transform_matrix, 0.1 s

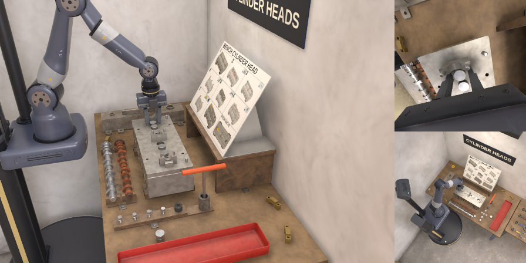R 443 -70 114, 0 0 -100, 100 2 0, 37. Base. Camera 290 -1362 793, 22 84 -49, 97 -26 -1
matrix: -0.017 1.000 -0.003 0.443 1.000 0.017 0.004 -0.070 0.004 -0.003 -1.000 0.114; gripper: 0.037
base: 0.000 0.000 0.000

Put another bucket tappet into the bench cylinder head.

matrix: -0.017 1.000 -0.002 0.443 1.000 0.017 0.005 -0.070 0.005 -0.002 -1.000 0.114; gripper: 0.040
